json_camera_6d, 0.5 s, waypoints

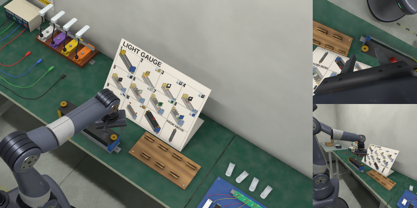R -165 103 1641, 0 50 87, -99 10 -6, 60. Base. Camera 1536, 9 -58 -81
{"arm": {"position": [-0.165, 0.103, 1.641], "rotation": [0.120, 0.860, -0.496, -0.993, 0.104, -0.060], "gripper": 0.060}, "base": [0.000, 0.000, 0.000]}

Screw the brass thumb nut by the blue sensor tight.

{"arm": {"position": [-0.191, 0.089, 1.565], "rotation": [0.142, 0.934, -0.328, -0.966, 0.204, 0.160], "gripper": 0.070}, "base": [0.000, 0.000, 0.000]}
